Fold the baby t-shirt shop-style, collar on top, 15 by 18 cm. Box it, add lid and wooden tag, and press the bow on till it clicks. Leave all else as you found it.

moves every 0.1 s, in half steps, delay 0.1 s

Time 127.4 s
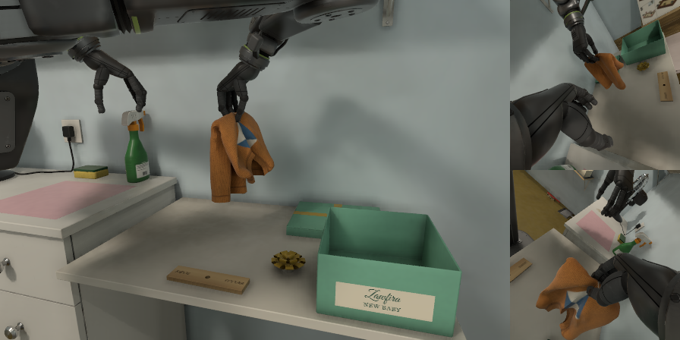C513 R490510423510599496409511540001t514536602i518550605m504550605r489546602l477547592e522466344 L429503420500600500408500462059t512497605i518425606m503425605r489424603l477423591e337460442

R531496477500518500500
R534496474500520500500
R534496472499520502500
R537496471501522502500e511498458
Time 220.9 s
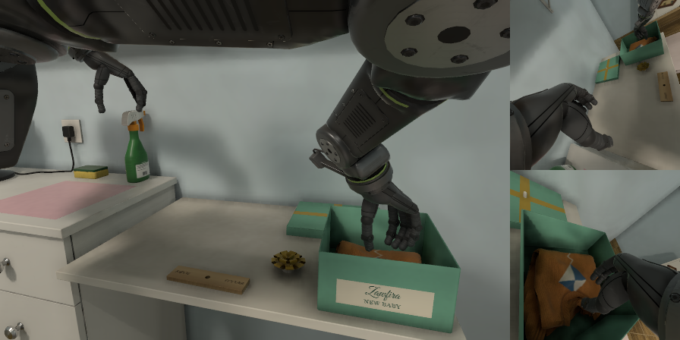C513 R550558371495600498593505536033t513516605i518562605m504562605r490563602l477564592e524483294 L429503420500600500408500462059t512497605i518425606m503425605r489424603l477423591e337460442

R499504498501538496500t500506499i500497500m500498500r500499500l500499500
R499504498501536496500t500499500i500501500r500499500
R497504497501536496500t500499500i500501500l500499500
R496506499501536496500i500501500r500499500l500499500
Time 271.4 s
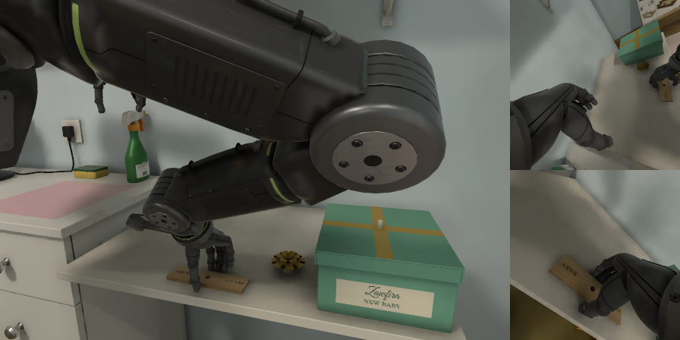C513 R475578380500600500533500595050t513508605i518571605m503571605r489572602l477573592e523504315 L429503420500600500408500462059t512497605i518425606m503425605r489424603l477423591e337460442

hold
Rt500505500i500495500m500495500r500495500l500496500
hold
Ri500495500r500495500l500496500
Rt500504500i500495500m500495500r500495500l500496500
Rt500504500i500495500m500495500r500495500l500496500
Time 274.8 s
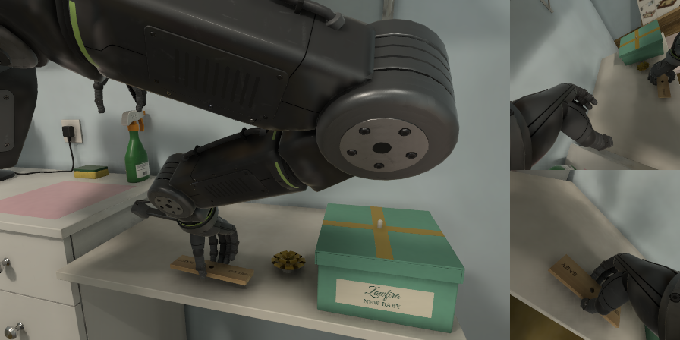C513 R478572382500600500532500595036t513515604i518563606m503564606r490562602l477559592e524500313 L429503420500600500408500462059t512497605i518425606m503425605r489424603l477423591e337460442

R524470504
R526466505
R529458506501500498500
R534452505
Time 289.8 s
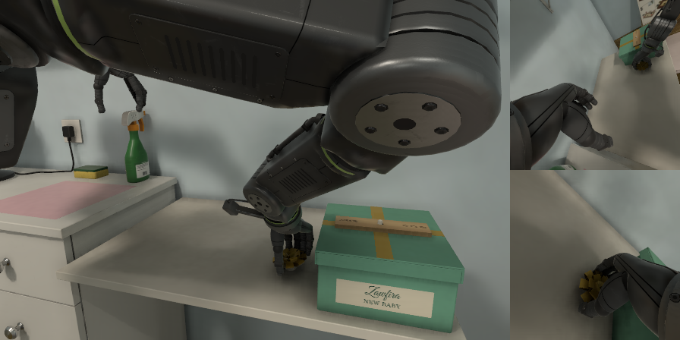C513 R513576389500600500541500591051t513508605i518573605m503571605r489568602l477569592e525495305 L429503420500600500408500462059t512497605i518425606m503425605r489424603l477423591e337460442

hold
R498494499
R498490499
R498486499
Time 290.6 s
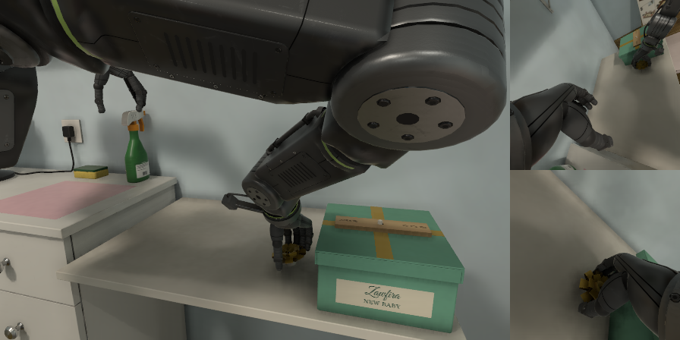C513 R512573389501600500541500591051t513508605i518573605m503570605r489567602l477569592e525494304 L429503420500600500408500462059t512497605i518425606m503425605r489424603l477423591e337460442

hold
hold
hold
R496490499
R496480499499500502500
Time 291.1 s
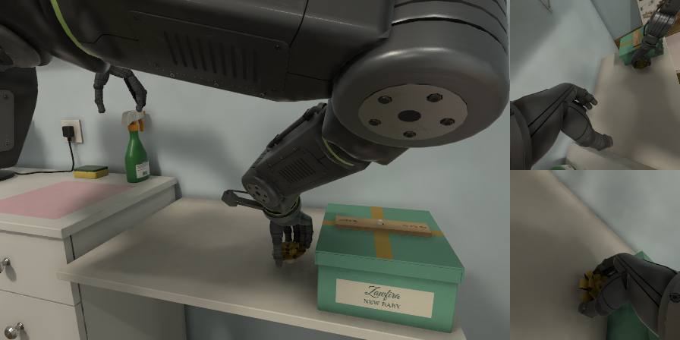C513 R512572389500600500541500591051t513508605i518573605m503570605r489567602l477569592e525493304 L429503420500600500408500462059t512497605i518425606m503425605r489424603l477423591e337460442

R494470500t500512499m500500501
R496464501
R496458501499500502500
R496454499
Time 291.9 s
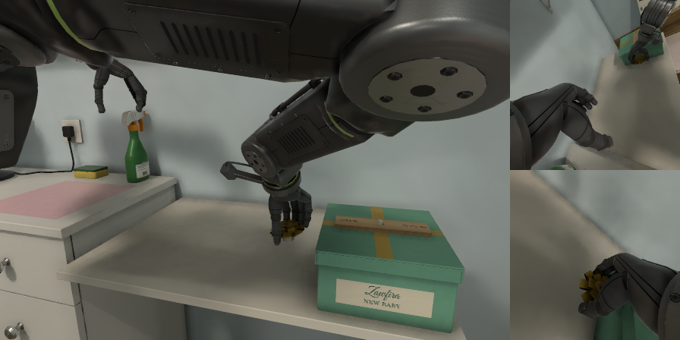C513 R512559389498600500541501591051t513508605i518573605m503571606r489567602l477569592e525488300 L429503420500600500408500462059t512497605i518425606m503425605r489424603l477423591e337460442

R505436497499490504500
R507434496501488504500
R514440493500484506500
R517452492498480506500
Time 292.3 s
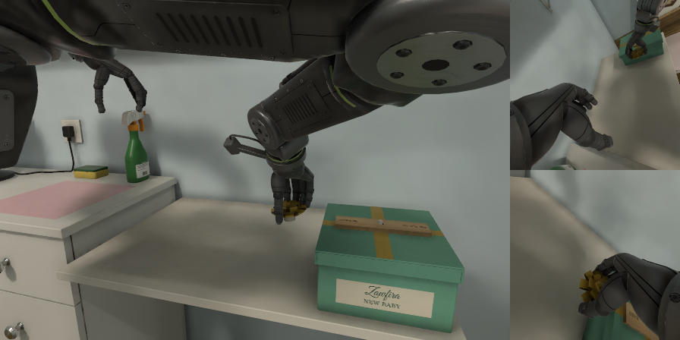C513 R512550389496600500536502593051t513508605i518573605m503571606r489567602l477569592e525485297 L429503420500600500408500462059t512497605i518425606m503425605r489424603l477423591e337460442

R528464489498474506500
R537474487498468506500
R550480482499462504500
R560484479499460504500
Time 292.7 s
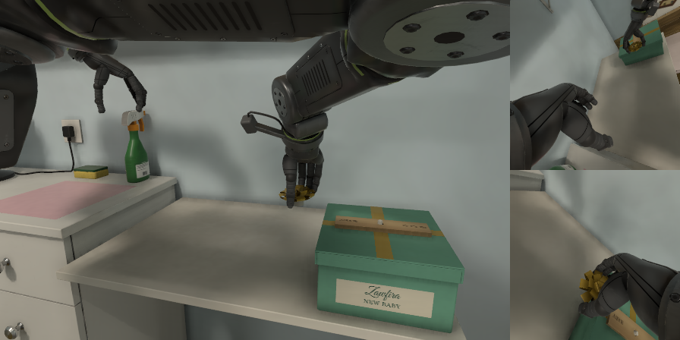C513 R518543387492600497520504598051t513508605i518573605m503571606r489567602l477569592e523482292 L429503420500600500408500462059t512497605i518425606m503425605r489424603l477423591e337460442

R566486478497458503500
R566490478499460504500
R564494478499460504500
R564498478499462502500
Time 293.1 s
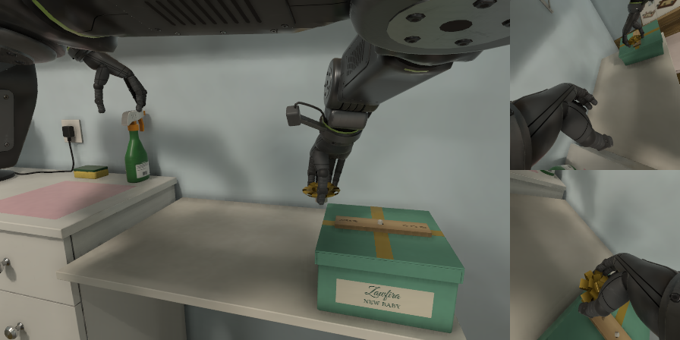C513 R528541384491599494498506600051t513508605i518573605m503571606r489567602l477569592e523481291 L429503420500600500408500462059t512497605i518425606m503425605r489424603l477423591e337460442

R562498479498462501500
R560500479498464499500
R555502482498464499500e511502534
R548504482500466500500e511500536
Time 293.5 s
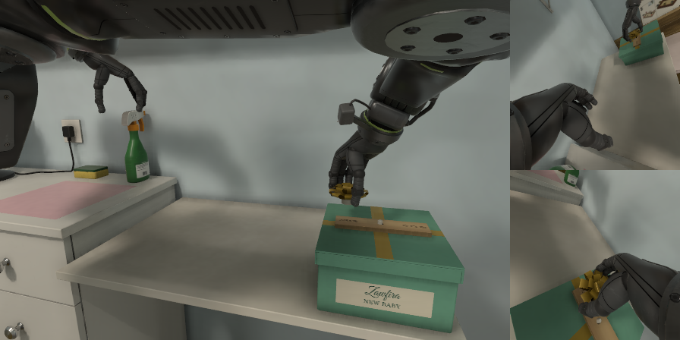C513 R540541380491599491474506596051t513508605i518573605m503571606r489567602l477569592e524482296 L429503420500600500408500462059t512497605i518425606m503425605r489424603l477423591e337460442

R539504486498470499500
R532506488498476499500
R523508492498482499500
R519508493500486500500
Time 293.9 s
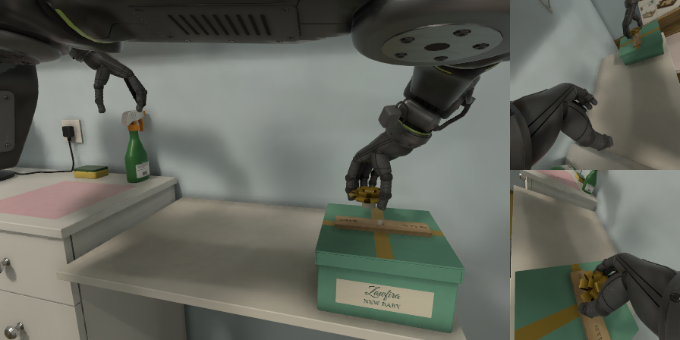C513 R547542378492599489459507591051t513508605i518573605m503571606r489567602l477569592e526482300 L429503420500600500408500462059t512497605i518425606m503425605r489424603l477423591e337460442

R512510495501490498500
R510510494501492498500
R507510496501492498500
R505508497
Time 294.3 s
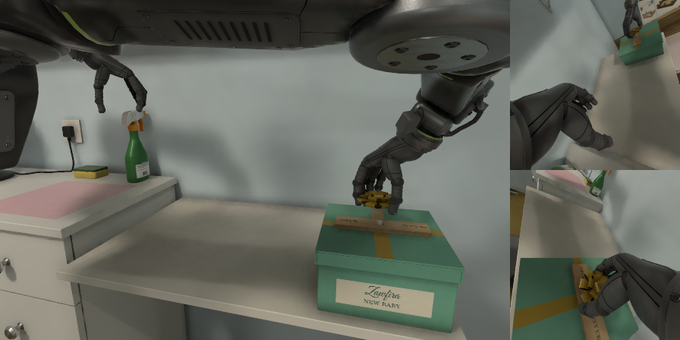C513 R550544376493599489452507587051t513508605i518573605m503571606r489567602l477569592e526483303 L429503420500600500408500462059t512497605i518425606m503425605r489424603l477423591e337460442

R501504498500496500500
hold
hold
hold
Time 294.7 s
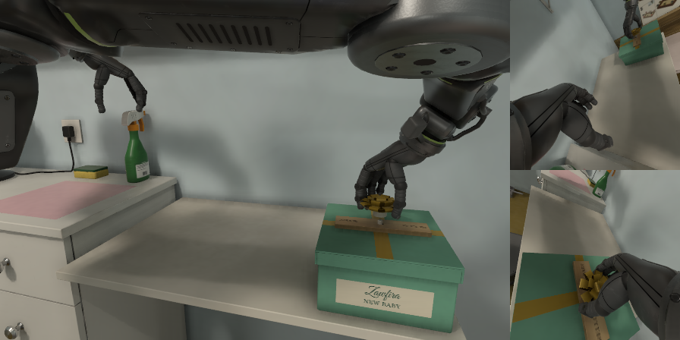C513 R551545376493599488450507586051t513508605i518573605m503571606r489567602l477569592e526484304 L429503420500600500408500462059t512497605i518425606m503425605r489424603l477423591e337460442

R500500500498500501500
R502504501495500503500
R500506500
R498506501
R498506499498500499500
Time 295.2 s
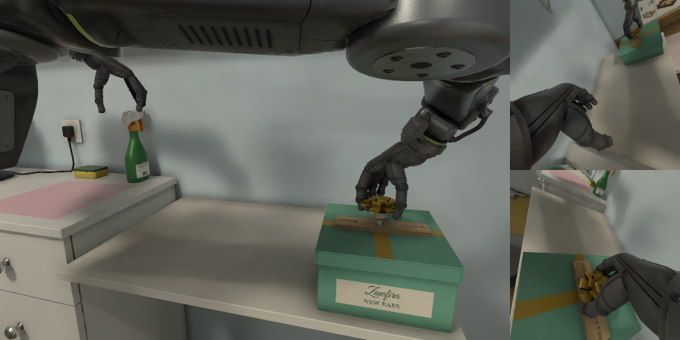C513 R551546376492599487450508586051t513508605i518573605m503571606r489567602l477569592e526484305 L429503420500600500408500462059t512497605i518425606m503425605r489424603l477423591e337460442

R498506499
hold
R498504499
R498504499
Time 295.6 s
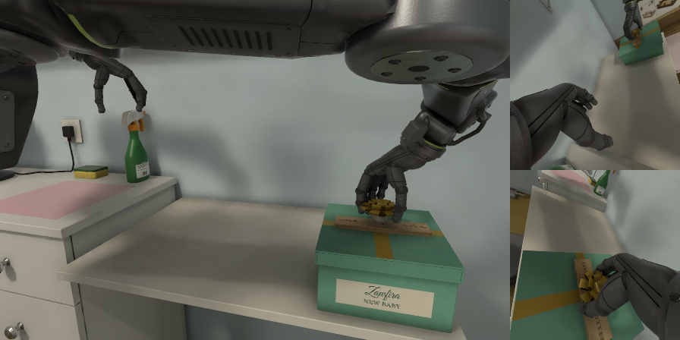C513 R551547376492599486450508586051t513508605i518573605m503571606r489567602l477569592e527484306 L429503420500600500408500462059t512497605i518425606m503425605r489424603l477423591e337460442

R496504499
R496502499
hold
hold
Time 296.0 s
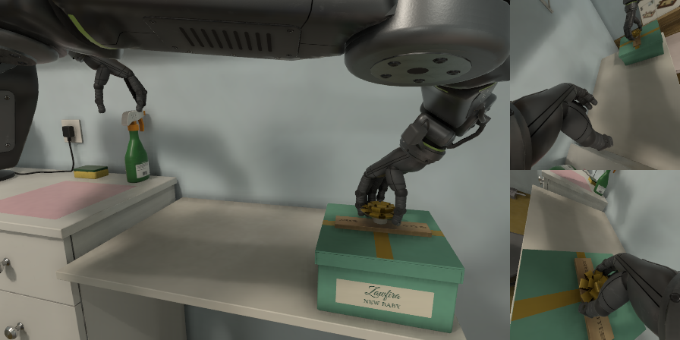C513 R551548376492599486450508586051t513508605i518573605m503571606r489567602l477569592e527485306 L429503420500600500408500462059t512497605i518425606m503425605r489424603l477423591e337460442

hold
R498500499
R498502499
R498504499
R498504499
R498504499
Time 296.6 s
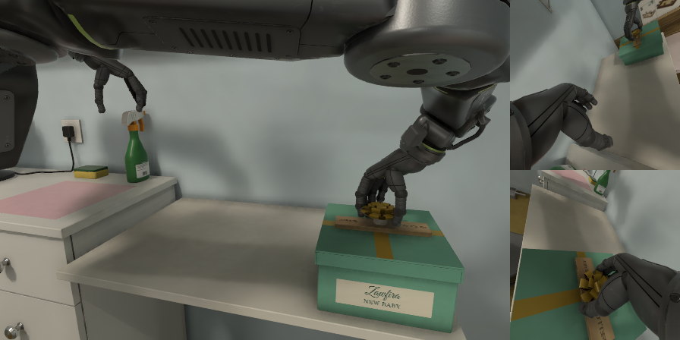C513 R551549376492599486450508586051t513508604i518573605m503571606r489567602l477569592e527485306 L429503420500600500408500462059t512497605i518425606m503425605r489424603l477423591e337460442

R498506499
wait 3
R499500498
R499496498t500508499i500494500
Rt500503500i500498500
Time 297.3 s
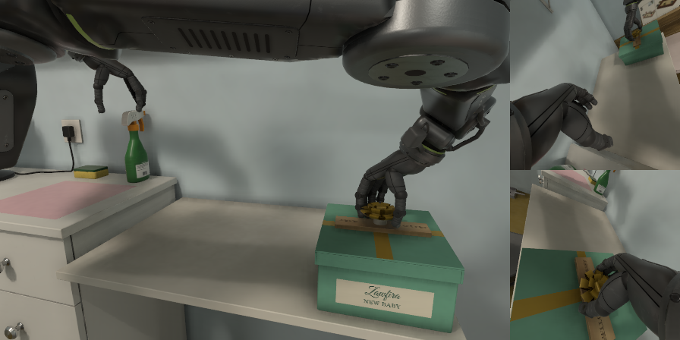C513 R551549376492599486450508586050t513509604i518573605m503571606r489567602l477569592e527485306 L429503420500600500408500462059t512497605i518425606m503425605r489424603l477423591e337460442

Rt500499500i500501500m500501500r500501500
Rt500499500i500501500m500502500r500502500l500502500
R496498499t500498500i500502500m500503500r500503500l500503500
Rt500498500i500502500m500503500r500503500l500502500
Rt500494500i500505500m500506500r500507500l500506499
Rt500489500i500510500m500511500r500514500l500511497
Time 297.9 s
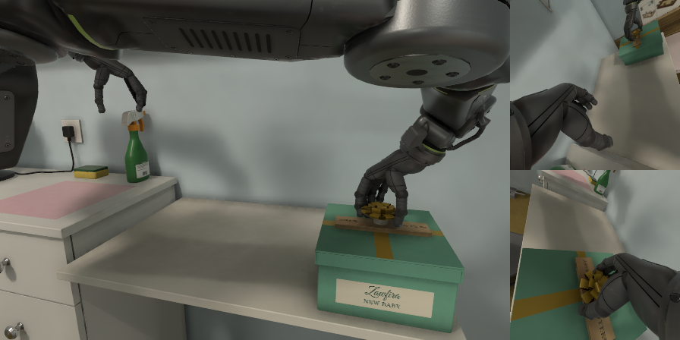C513 R551549376492599486450508586057t512505604i518576605m503574606r489570602l477572592e527485306 L429503420500600500408500462059t512497605i518425606m503425605r489424603l477423591e337460442

Rt500488500i500510500m500512500r500516500l500513495
hold
hold
hold
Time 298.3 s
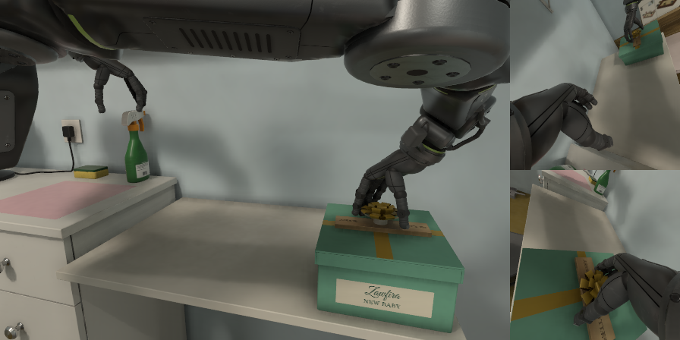C513 R551549376492599486450508586080t512492604i518587605m503586606r489587602l477586587e527485306 L429503420500600500408500462059t512497605i518425606m503425605r489424603l477423591e337460442

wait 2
R498490499502500501500
R498482499504500499500
R499472498507500498500
R497468497509500496500
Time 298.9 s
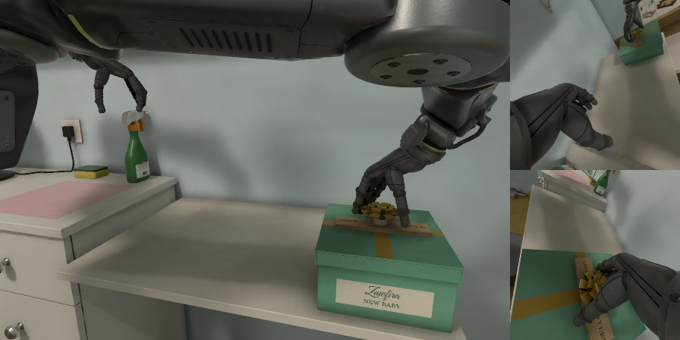C513 R551547376492599487450507586080t512492604i518587605m503586606r489587602l477586587e526484305 L429503420500600500408500462059t512497605i518425606m503425605r489424603l477423591e337460442

R497466497511502497500
R498466499513502497500
R500468500518502496500
R501472502520504495500
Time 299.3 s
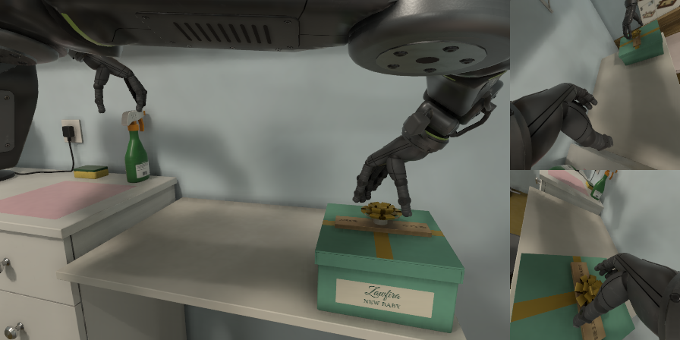C513 R551542376494600493451503587080t512492604i518587605m503586606r489587602l477586587e526483302 L429503420500600500408500462059t512497605i518425606m503425605r489424603l477423591e337460442

R503478503520504495500
R503482503516504496500
R502488501511502497500
hold
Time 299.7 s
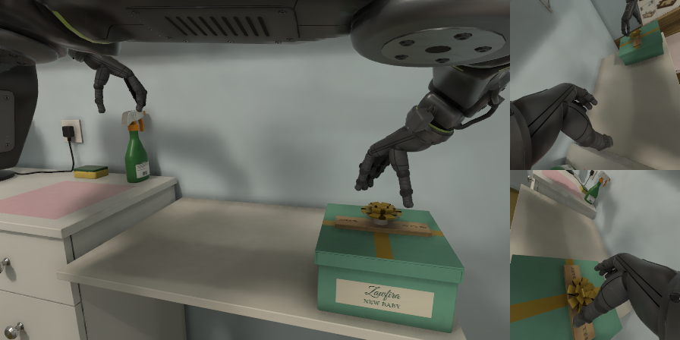C513 R552539377496600504452495588080t512492604i518587605m503586606r489587602l477586587e525482297 L429503420500600500408500462059t512497605i518425606m503425605r489424603l477423591e337460442

hold
hold
hold
Rt515506501i500504498m500503500r500501500
Rt540531497i501514494m500514498r500507498l499502499
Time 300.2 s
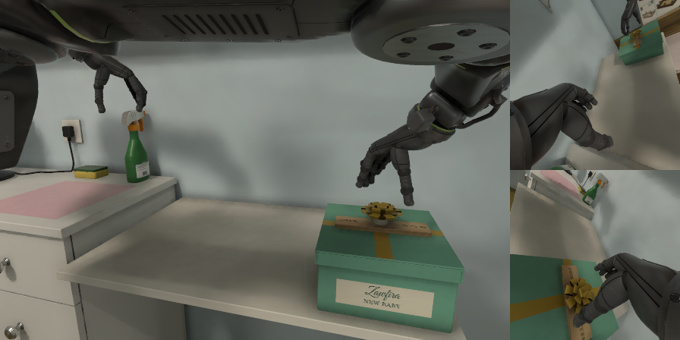C513 R552538377497600506453493588080t513492604i518587605m503586606r489587602l477586587e525482296 L429503420500600500408500462059t512497605i518425606m503425605r489424603l477423591e337460442

Rt550556482i503527483m501530490r499515495l496505497
Rt533573466i504529480m501536482r497524489l493511492
Rt499569461i503522482m501527483r497524485l491514487
Rt483546472i502511489m500511491l494510490
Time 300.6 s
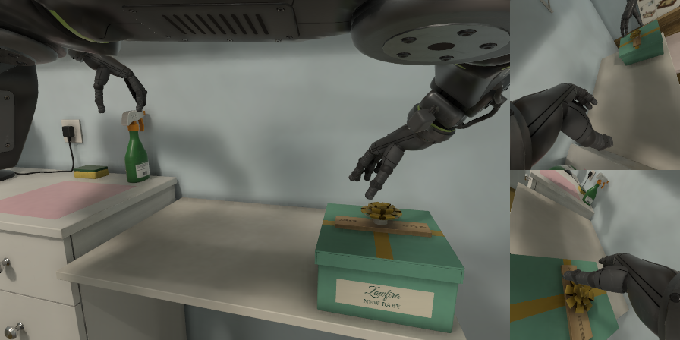C513 R552538377497600506453493588050t567553583i521613590m504620594r487607595l472594582e525482296 L429503420500600500408500462059t512497605i518425606m503425605r489424603l477423591e337460442

Rt487519488i501503497m500505495r499508493
Rt493503500i497490509m500496504r499504496l498503496
Rt496489508i492466522m499464518r500482511l499495504
Rt490478511i493440523m500424506r503443513l504466514
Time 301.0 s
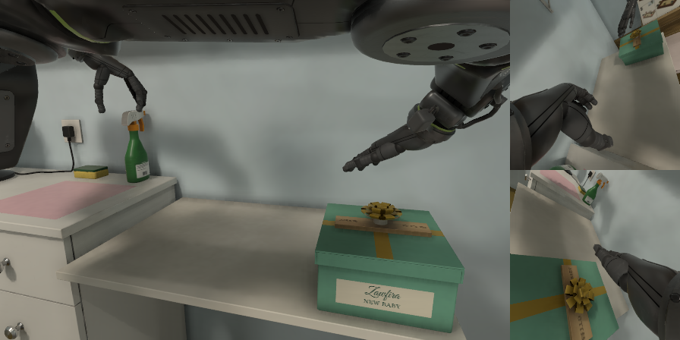C513 R552538377497600506453493588023t550584565i521614589m504625590r486618585l467602573e525482296 L429503420500600500408500462059t512497605i518425606m503425605r489424603l477423591e337460442

Rt481467506i496433512m501419475r505420486l512437500
Rt474464497i499455502m502446458r505437462l513440476
Rt480473494r503470458l505463467
Ri500493498l504490475
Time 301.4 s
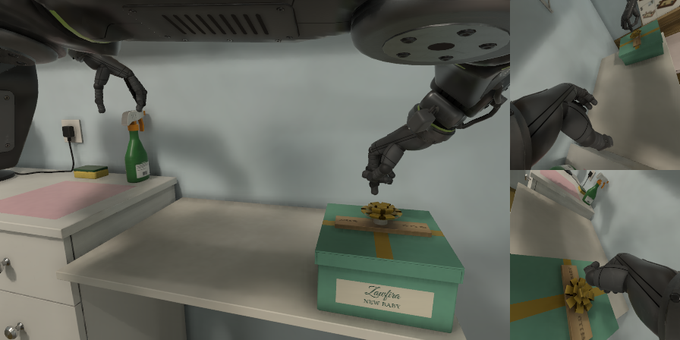C513 R552538377497600506453493588000t532554573i514550607m504540576r490540579l477542576e525482296 L429503420500600500408500462059t512497605i518425606m503425605r489424603l477423591e337460442

Rt494493497i500496499m500500496
Rl501500495
R499502498t498499499m500500499r500500499l501500498
R500508494
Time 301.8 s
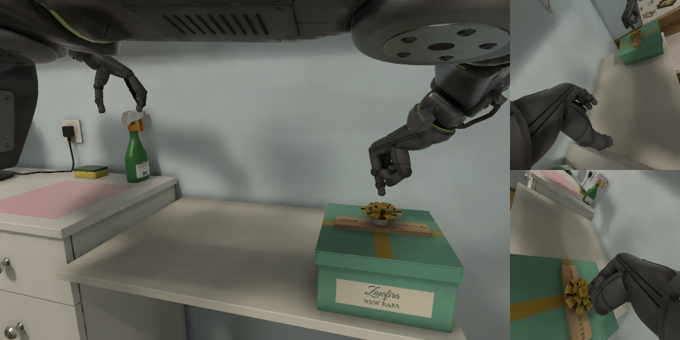C513 R552538377497600506453493588000t519538568i514541605m505537562r492534556l481532551e525482296 L429503420500600500408500462059t512497605i518425606m503425605r489424603l477423591e337460442

R500512492t498500500
R500514492t499500500
R499514496
R499514498
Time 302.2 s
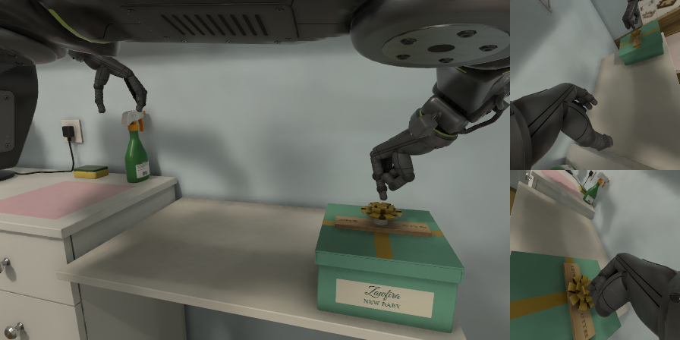C513 R553540376497600506453493588000t518537568i514541605m505536562r492534556l481532550e525483296 L429503420500600500408500462059t512497605i518425606m503425605r489424603l477423591e337460442

R498512499
R498510499
R498508499
R498508499
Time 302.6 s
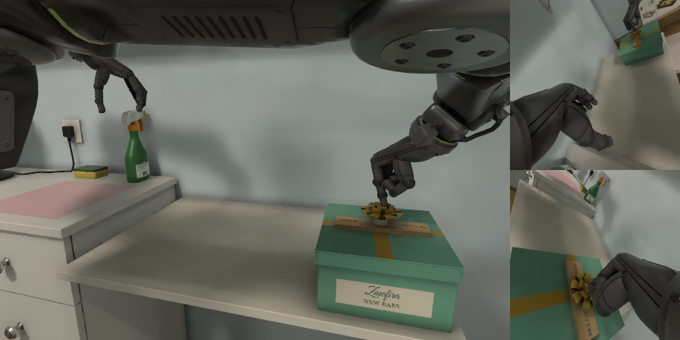C513 R553542376497600507453493588000t518537568i514540605m505536562r492534556l481532550e525483297 L429503420500600500408500462059t512497605i518425606m503425605r489424603l477423591e337460442

R498508499
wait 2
R499510498
R499512498i500502501
R499514498
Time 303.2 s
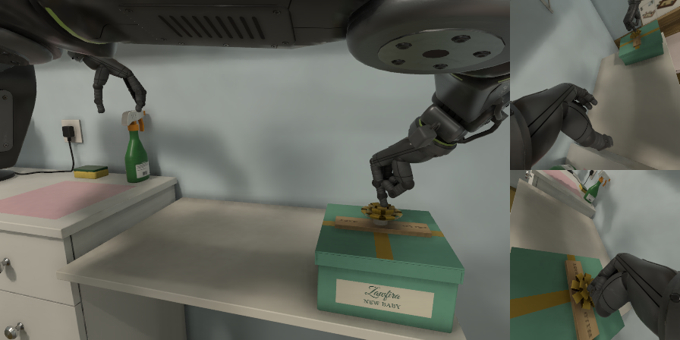C513 R553543377497600507453493588000t518537568i515539604m505536562r492534556l481532550e525483297 L429503420500600500408500462059t512497605i518425606m503425605r489424603l477423591e337460442

R498516499
Ri499503501
hold
hold
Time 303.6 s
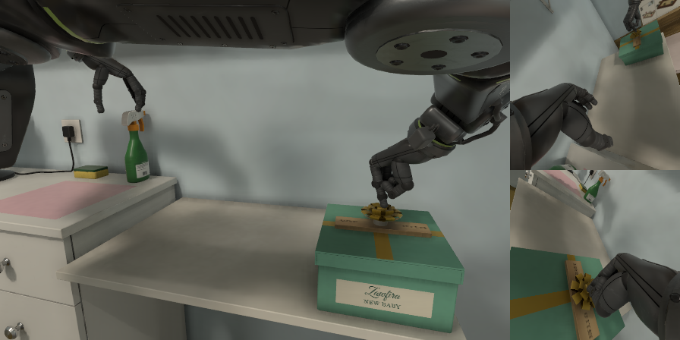C513 R553543377497600507453493588000t518537568i515537604m505536562r492534556l481532550e525484297 L428503420500600500408500462059t512497605i518425606m503425605r489424603l477423591e337460442

Ri499505502
hold
Ri499506502
R501512496
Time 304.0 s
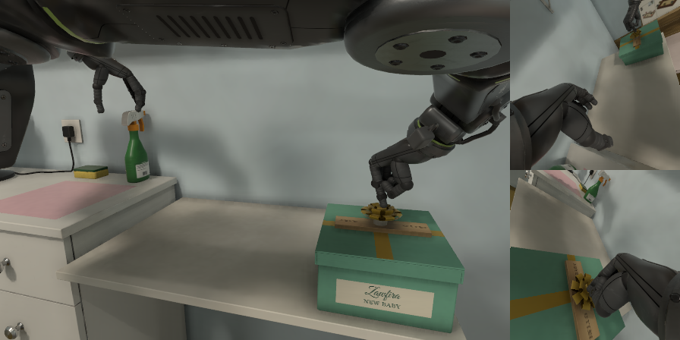C513 R553543377498600507453493588000t518537568i515538604m505536562r492534556l481532550e525484297 L428503420500600500408500462059t512497605i518425606m503425605r489424603l477423591e337460442

R501506496i499506502
R499498496498500501500i499507502
R499490498i499507502
R496482499493498502500
R493474502489498503500
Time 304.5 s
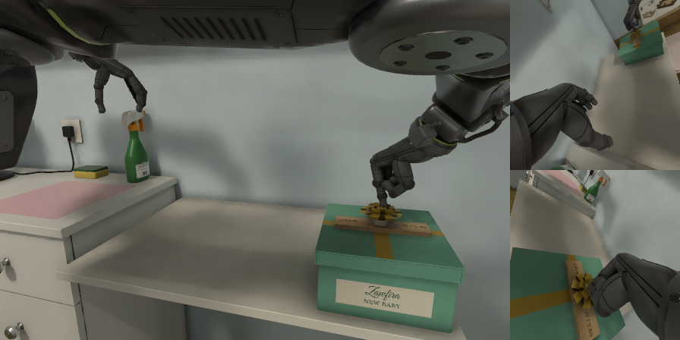C513 R553542376497600506453493588000t518537568i514542605m505536562r492534556l481532550e525483297 L429503420500600500408500462059t512497605i518425606m503425605r489424603l477423591e337460442

R489472501485498502500i500499500
R489476501483498502500i500498499
R491482502487498501500i500498499
R494490500
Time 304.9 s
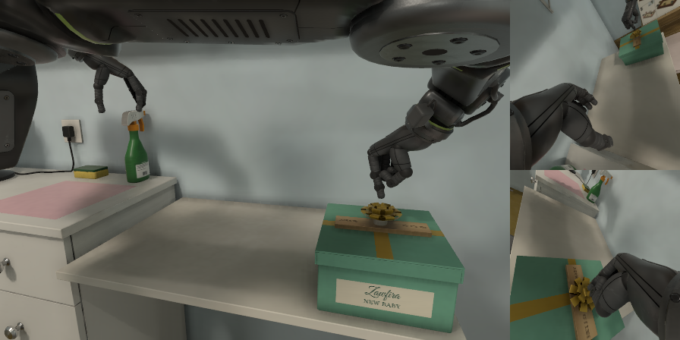C513 R552538376495600496451501587000t518537568i514541604m505536562r492534556l481532550e525482299 L429503420500600500408500462059t512497605i518425606m503425605r489424603l477423591e337460442

hold
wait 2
Rt500500502i500502501m500500501
Rt499498515i499514504m500501510r500499504l500500501
Rt497484532i500531503m499508527r499501521l501498512
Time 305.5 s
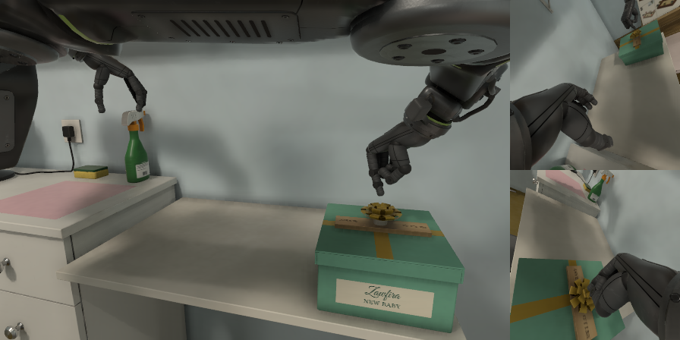C513 R551538376495600495451502587000t518537569i514542605m505536563r492534556l481532550e525482299 L429503420500600500408500462059t512497605i518425606m503425605r489424603l477423591e337460442

Rt496464534i502537501m498532540r498523542l499509532
Rt496456521i503533497m499550532r497546542l495536539
Ri504521496m500539517r499554525l494553525
Rt499483499m500524502r500533506l496546505
